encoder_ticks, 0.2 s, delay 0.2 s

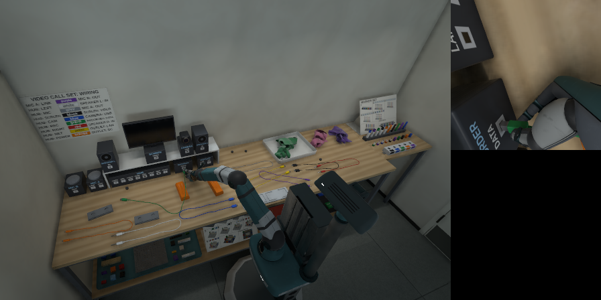R joints 66 46 84 3 172, 362 -701 39, 48 -87 -10, -14 3 -99, 1, tips 15 35 124, 16 57 125, 7 45 62. Torso joints 475. Base. Camera 534 499 1282, -28 -70 -66, -94 34 3
2799,2569,3000,2079,4000,1,15,35,124,16,57,125,7,45,62,475,0,0,2048

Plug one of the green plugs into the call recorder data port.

2801,2576,2986,2086,3999,0,17,52,118,19,41,119,7,45,62,475,0,0,2048
